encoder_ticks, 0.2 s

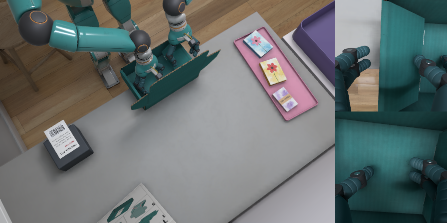R joints 100 34 -101 86 -99 59 -22, 530 -43 841, 25 0 -97, 16 -99 4, 55, tips 0 -36 145, 12 36 147, -12 36 146. L joints 73 46 -64 104 -125 83 -17, 522 110 879, 37 -1 -93, 1 -100 2, 68, tips 0 44 146, 12 -40 147, -12 -41 147. Torso joints 474. Base. Camera 933 -256 1948, -24 17 -96, 56 83 1
3186,2434,901,3026,919,2725,1802,55,0,-36,145,12,36,147,-12,36,146,2882,2569,1322,3227,627,2991,1849,68,0,44,146,12,-40,147,-12,-41,147,474,0,0,2048

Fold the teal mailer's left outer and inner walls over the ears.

3175,2426,892,3016,908,2716,1804,73,0,-48,147,12,36,146,-12,47,148,2886,2567,1319,3220,626,2995,1844,67,0,43,146,12,-40,147,-12,-41,146,473,0,0,2048
